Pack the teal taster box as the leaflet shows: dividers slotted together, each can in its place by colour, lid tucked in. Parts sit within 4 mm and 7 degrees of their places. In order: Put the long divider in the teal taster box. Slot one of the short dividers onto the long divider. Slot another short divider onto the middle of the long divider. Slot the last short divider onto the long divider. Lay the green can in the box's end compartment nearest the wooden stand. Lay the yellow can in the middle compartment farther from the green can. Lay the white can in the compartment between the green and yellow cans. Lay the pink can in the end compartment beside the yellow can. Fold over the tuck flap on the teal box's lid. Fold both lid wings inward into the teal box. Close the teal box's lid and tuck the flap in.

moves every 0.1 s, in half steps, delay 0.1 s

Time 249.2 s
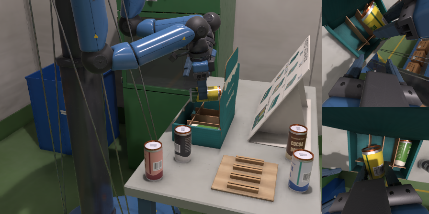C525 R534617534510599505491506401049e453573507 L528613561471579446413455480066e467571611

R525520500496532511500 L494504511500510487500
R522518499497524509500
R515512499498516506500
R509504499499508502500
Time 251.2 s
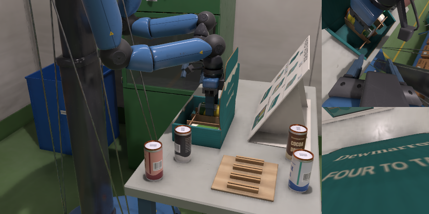C525 R542633534500600499466499406049e465572510 L527614563476582448408464487066e463570612

hold
hold
hold
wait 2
R498478499
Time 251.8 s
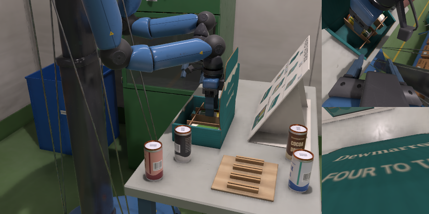C525 R542633534500600499467500406056e465572510 L527614563476582448408464487066e463570612

R495454496500502500520
R484438478499502497500
R469434454499502497500
R460448427499504497500
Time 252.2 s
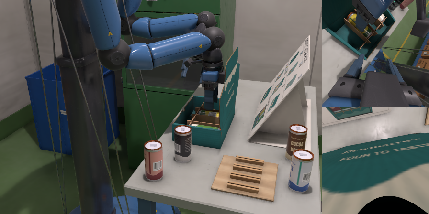C525 R541627533501600499466500406056e463572509 L527614563476582448408464487066e463570612

R460466406497504497500
R464480397497504497500
R467488392497504497500
R470492390497504497500
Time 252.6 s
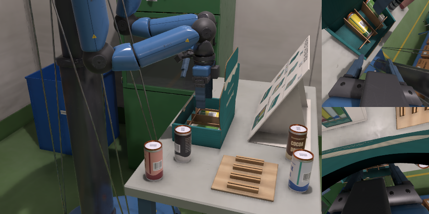C525 R532616514504600498463500407076e452573506 L527614563476582448408464487066e463570612

R474492390497506497500
R481494390497506497500
R488496388497506497500
R501498386497506497500
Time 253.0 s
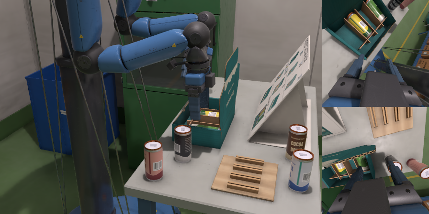C525 R527614490507600497460500408076e446573506 L527614563476582448408464487066e463570612

R519498390497506497500
R548500404497508497500
R574502420497508497500
R592504436497508497500
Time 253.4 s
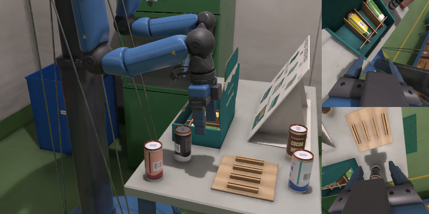C525 R531614467509599496455500411076e455573503 L527614563476582448408464487066e463570612

R602504448495508496500
R605502458497508497500
R608502463497508497500
R607504465498508495500
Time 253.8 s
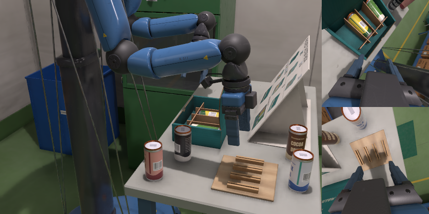C525 R552615455511599493450500414076e475569493 L527614563476582448408464487066e463570612

R607504465498508495500
R607506467498508495500
R601506469498508495500
R578506476
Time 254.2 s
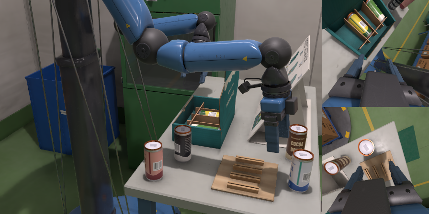C525 R573615448513599491445500416076e495558485 L527614563476582448408464487066e463570612

R552504484499504497500
R526502492
hold
hold
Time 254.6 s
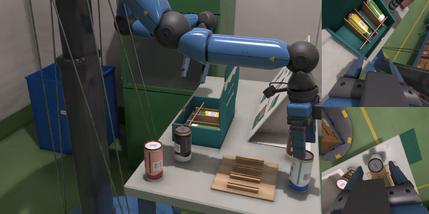C525 R588617444514599490442500419076e507549481 L527614563476582448408464487066e463570612

R500498500
R500502500500500500488
R503514499
R503528499
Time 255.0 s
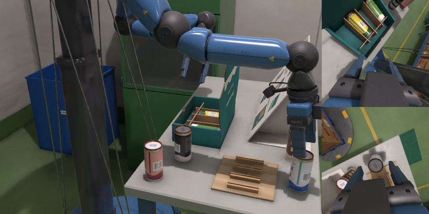C525 R588617444514598490442500419076e507549481 L527614563476582448408464487066e463570612

R500540500
R498544499
R500538500
R500530500
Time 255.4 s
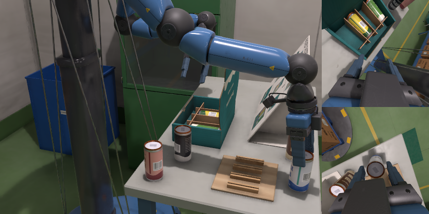C525 R588625444514599490442500419064e509546480 L527614563476582448408464487066e463570612

R499518502
hold
hold
R498498499500498500481
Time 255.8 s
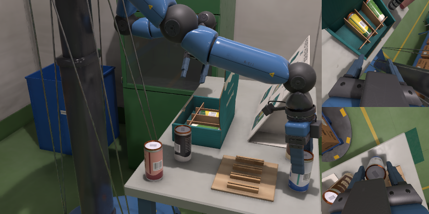C525 R588629444514598490442500419064e511544479 L527614563476582448408464487066e463570612

hold
R500500500500500500500
hold
hold
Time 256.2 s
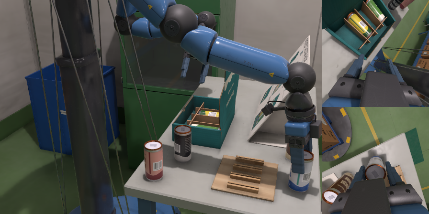C525 R588629444514598490442500418052e511544479 L527614563476582448408464487066e463570612

hold
hold
R500500500500500500493
R500500500500500500504
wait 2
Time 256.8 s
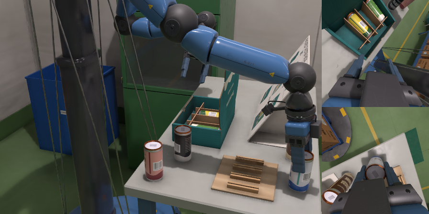C525 R588629444514599490442500418051e511544479 L527614563476582448408464487066e463570612

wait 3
R500478500 L501494492500502494508
R497456501 L503490480499506489500
R488434504503500499500 L503484467500512483500
R469422510505498498500 L504476457499514478500
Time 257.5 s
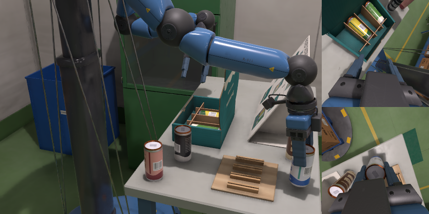C525 R588623444514599490442500418051e508547480 L527613560479583449405469490070e463570613

R443428518508496494500 L505472449498516476500
R417446526513494494500 L504472446498516474500
R404462535515494493500 L505472449498516474500
R401472536517492493500 L505474453498514476500
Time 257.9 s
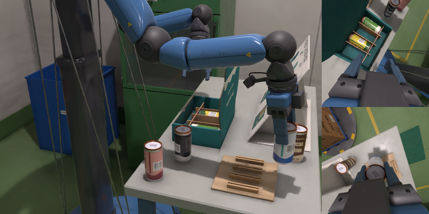C525 R577610448518598496445507417051e494559484 L528608550487586450401485500074e467570618

R401478536517492493500 L504480463498510482500
R400480538518492491500 L502486475498508489500
R401482542518492491500
R402484545520492492500
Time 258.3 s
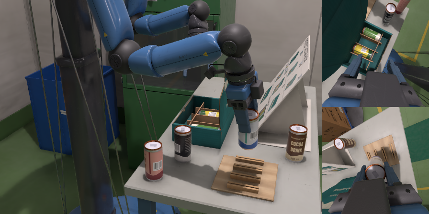C525 R555605455524597510450521416051e475568490 L529603542495587450400499509074e471571619

R403484549520492492500
R408486559522492493500
R425488576526490492500
R443492592529488489500 L500500500
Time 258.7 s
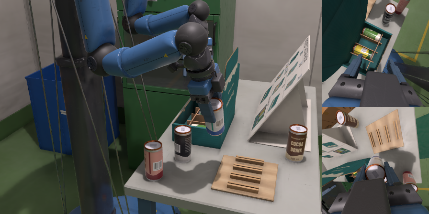C525 R532601468530591528458538418051e458572499 L529603542495586450400500510074e471571619

R468500605531488490500
R487508612534488493500
R499516614534488495500
R505520614534488495500
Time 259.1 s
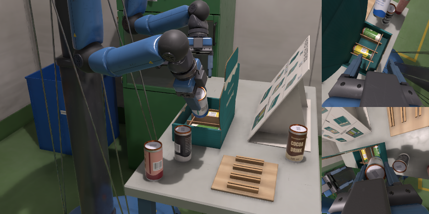C525 R526601488532582548467557424051e446573508 L529603542495586450400500510074e471571619

R510520613534488495500
R510520611534488495500
R510522607534488495500
R510520601531488496500
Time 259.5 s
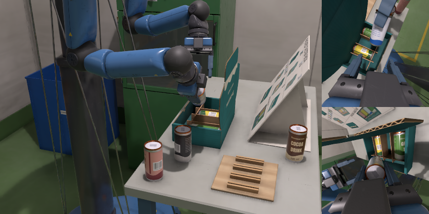C525 R527606516529564571477576440051e440572511 L529603542495586450400500510074e471571619

R509516579524492498500
R505510553517494500500
R502506526
R502502507504500499500
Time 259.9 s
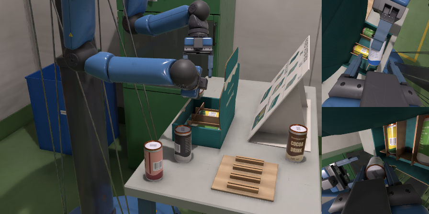C525 R529609531525552582482585451051e439572509 L529603542495586450400500510074e471571619

hold
hold
L498510493501500498488
L497522484501502498500
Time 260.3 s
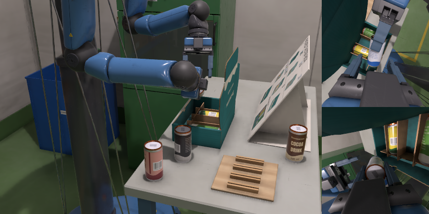C525 R529610531525551582482586452051e439572509 L529604542495586450400500510074e471571619

L498530480
L499534478
L498530482
L498524487
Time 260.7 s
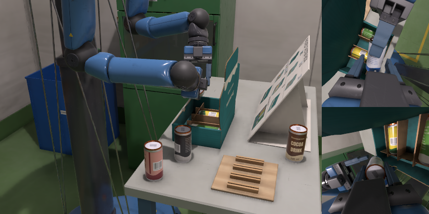C525 R529610531525551582482586452051e439572509 L529610537495587450401500510062e473571620

L498514493
hold
hold
L500498500500500500483
hold
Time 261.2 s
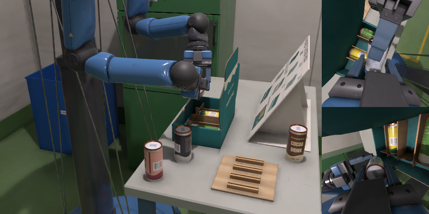C525 R529610531525551582482586452051e439572509 L529613536495587450401500510062e473571620

hold
hold
hold
hold
hold
